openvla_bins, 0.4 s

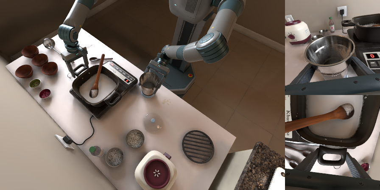R -388 -147 900, -12 57 81, -65 57 -50, 88. L 30 -44 901, -51 86 2, -83 -50 25, 100. Camera 867, 1 -46 -89

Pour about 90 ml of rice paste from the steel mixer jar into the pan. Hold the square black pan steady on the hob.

127 128 128 128 128 128 156 128 122 117 128 128 128 180
